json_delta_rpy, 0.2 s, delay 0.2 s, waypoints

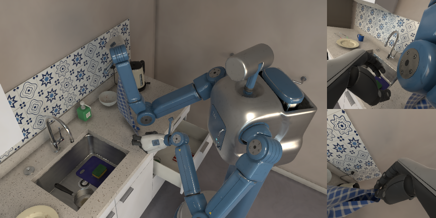R 580 -540 1539, -43 -51 -74, 44 -84 32, 0, tips 23 53 178, 35 70 178, 8 67 177, -15 61 80, -31 59 72. L 525 -226 1167, 23 -78 -58, -97 -25 -4, 55, tips 21 -28 176, 33 -105 178, 9 -104 178, -14 -57 94, -31 -55 85. Camera 726 867 2432, -21 -70 -68, -97 25 5

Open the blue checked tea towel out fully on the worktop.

{"right": {"position": {"x": 7.5, "y": 18.4, "z": 99.2}, "rotation": {"roll": -3.8, "pitch": 4.7, "yaw": 2.9}, "thumb": {"thumb_x": 6.3, "thumb_y": 57.3, "thumb_z": -31.0}, "index": {"index_x": -9.2, "index_y": -24.6, "index_z": -12.7}, "middle": {"middle_x": -2.8, "middle_y": -21.9, "middle_z": -14.9}, "ring": {"ring_x": -0.3, "ring_y": 0.5, "ring_z": -0.4}, "little": {"little_x": 1.1, "little_y": -1.0, "little_z": 0.6}}, "left": {"position": {"x": -18.0, "y": -43.2, "z": -8.4}, "rotation": {"roll": -11.1, "pitch": -1.9, "yaw": 2.9}, "thumb": {"thumb_x": 0.4, "thumb_y": -0.4, "thumb_z": 0.4}, "index": {"index_x": 0.1, "index_y": 0.3, "index_z": 0.1}, "middle": {"middle_x": 0.0, "middle_y": -0.2, "middle_z": 0.1}, "ring": {"ring_x": -0.5, "ring_y": 0.1, "ring_z": 0.0}, "little": {"little_x": 0.8, "little_y": -0.2, "little_z": -0.1}}}
